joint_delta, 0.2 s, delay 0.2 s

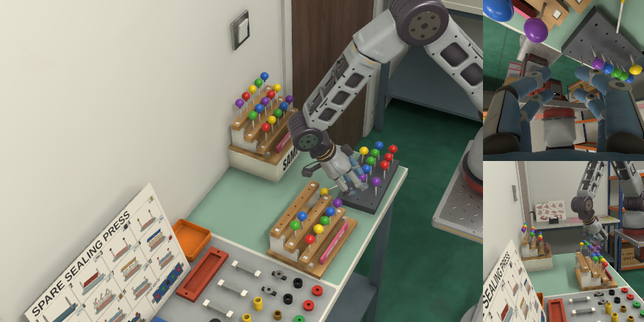R joints -35 35 112 -4 67 91, 570 204 147, -42 -37 -83, 61 -79 5, 31, tips 19 -24 147, 18 23 146, -18 23 147, -18 -23 147. Torso joints 463. Base. Camera 158 1352 1350, 41 -61 -68, -86 -51 -7

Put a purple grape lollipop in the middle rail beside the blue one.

R632460626549424501499t500499499i500500500m500500500r500500500
